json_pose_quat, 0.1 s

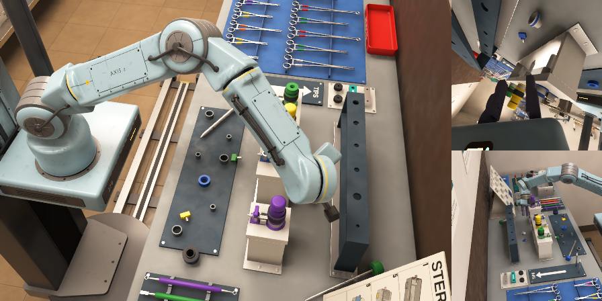R 664 -27 137, 3 65 -76, -61 -59 -53, 33. Base. Camera 597 -623 917, -12 62 -77, 98 19 0
{"arm": {"position": [0.664, -0.027, 0.137], "rotation": [0.331, -0.887, 0.307, 0.097], "gripper": 0.033}, "base": [0.000, 0.000, 0.000]}

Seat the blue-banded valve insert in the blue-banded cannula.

{"arm": {"position": [0.672, -0.026, 0.101], "rotation": [0.307, -0.892, 0.310, 0.115]}}
